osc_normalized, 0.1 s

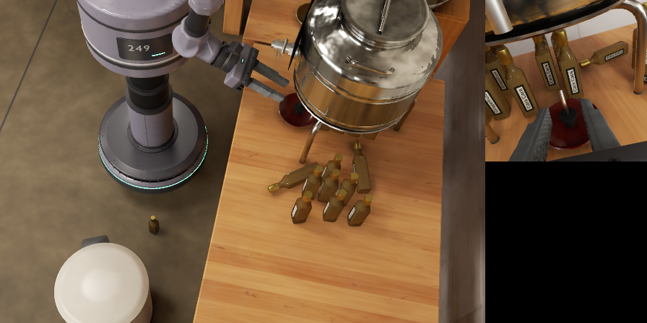R 361 328 1037, 39 83 -40, 91 -42 0, 37. Camera 1177 -17 2298, -44 15 -89, 16 98 9

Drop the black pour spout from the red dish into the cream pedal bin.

[0.009, 0.024, -0.008, 0.000, 0.000, 0.000, 0.32]
